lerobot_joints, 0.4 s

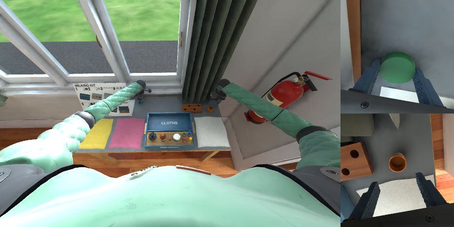R joints 35 51 -53 98 57 -83 36, 718 -369 132, 0 1 -100, 2 -100 -1, 63. L joints 43 29 -60 68 41 -84 -56, 847 294 18, -1 22 -98, -100 -1 0, 57. Torso joints 886. Base. Head 0 57. Camera 135 -2 901, 53 0 -85, 0 -100 0
{"right_j1.pos": 34.6, "right_j2.pos": 51.0, "right_j3.pos": -53.3, "right_j4.pos": 97.5, "right_j5.pos": 57.1, "right_j6.pos": -83.3, "right_j7.pos": 36.4, "right_grip.pos": 57, "left_j1.pos": 42.7, "left_j2.pos": 29.2, "left_j3.pos": -60.2, "left_j4.pos": 67.7, "left_j5.pos": 40.9, "left_j6.pos": -84.1, "left_j7.pos": -56.0, "left_grip.pos": 51, "t1.pos": 886.1, "forward.pos": 0.0, "left.pos": 0.0, "turn_left.pos": 0.0, "pan.pos": -0.1, "tilt.pos": 57.2}

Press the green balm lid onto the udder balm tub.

{"right_j1.pos": 34.6, "right_j2.pos": 51.0, "right_j3.pos": -53.3, "right_j4.pos": 97.5, "right_j5.pos": 57.1, "right_j6.pos": -83.3, "right_j7.pos": 36.4, "right_grip.pos": 57, "left_j1.pos": 43.6, "left_j2.pos": 29.3, "left_j3.pos": -59.8, "left_j4.pos": 73.8, "left_j5.pos": 41.1, "left_j6.pos": -89.6, "left_j7.pos": -52.6, "left_grip.pos": 43, "t1.pos": 886.1, "forward.pos": 0.0, "left.pos": 0.0, "turn_left.pos": 0.0, "pan.pos": 0.0, "tilt.pos": 57.2}
